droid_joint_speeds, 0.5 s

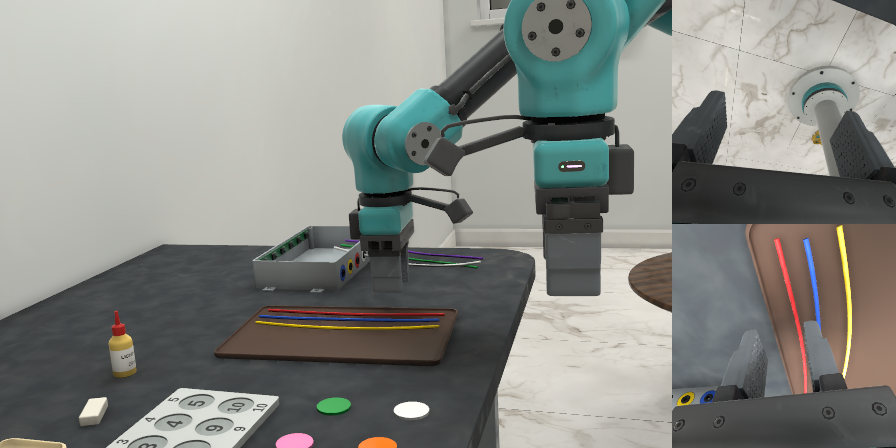R joints -24 73 60 -22 58 -140, 753 71 54, -1 0 -100, 4 100 0, 36. L joints 10 26 114 -31 41 14, 541 409 170, 0 0 -100, 0 -100 0, 94. Camera 573 1047 350, 24 -95 -21, -97 -23 -8

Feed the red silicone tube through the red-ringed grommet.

[-0.01, 0.07, -0.10, 0.01, 0.02, -0.09, 0.62, 0.00, 0.00, 0.00, 0.00, 0.00, 0.00, 0.00]
